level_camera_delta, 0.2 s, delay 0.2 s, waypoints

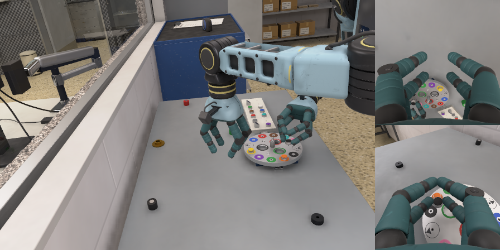R 234 445 730, -58 39 -71, -78 0 63, 0, tips 19 -7 130, 19 7 130, -19 16 132, -19 -14 132. L 48 386 612, 0 100 -1, -83 0 56, 30, tips 18 23 131, 19 -23 131, -19 -22 131, -19 23 131. Base. Camera 531, -5 46 89, 99 11 0

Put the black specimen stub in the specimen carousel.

R512523491500500500500t500501500i500497499m500493498r500507498 L500500501499500499499t500500500i500500500m500500500r500500500 B500500500
